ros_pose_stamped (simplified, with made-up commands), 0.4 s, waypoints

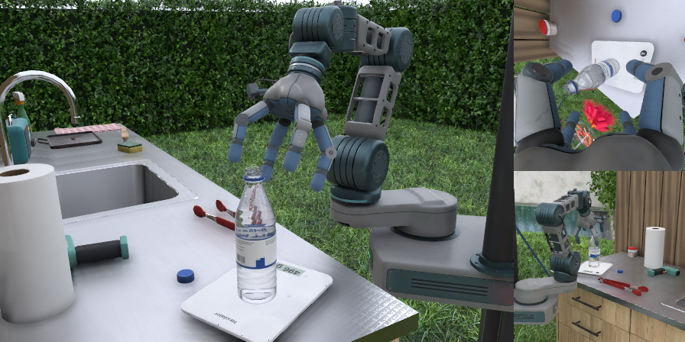R 323 349 216, 17 51 -84, -86 -35 -38, 124, tips 0 -72 157, 71 0 158, 0 71 158, -71 0 158. Camera 160 1008 404, 28 -92 -27, -96 -28 -3
pose: {position: {x: 0.3228, y: 0.3486, z: 0.2157}, orientation: {x: -0.818, y: 0.501, z: 0.064, w: 0.274}}
gripper: {position: 0.1240}
thumb: {thumb_x: 0.0000, thumb_y: -0.0716, thumb_z: 0.1574}
index: {index_x: 0.0712, index_y: 0.0000, index_z: 0.1577}
middle: {middle_x: 0.0000, middle_y: 0.0714, middle_z: 0.1580}
ring: {ring_x: -0.0712, ring_y: 0.0000, ring_z: 0.1576}

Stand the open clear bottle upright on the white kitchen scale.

pose: {position: {x: 0.3068, y: 0.3002, z: 0.2637}, orientation: {x: -0.819, y: 0.501, z: 0.065, w: 0.271}}
gripper: {position: 0.1255}
thumb: {thumb_x: 0.0000, thumb_y: -0.0721, thumb_z: 0.1573}
index: {index_x: 0.0723, index_y: 0.0000, index_z: 0.1576}
middle: {middle_x: 0.0000, middle_y: 0.0726, middle_z: 0.1579}
ring: {ring_x: -0.0723, ring_y: 0.0000, ring_z: 0.1575}
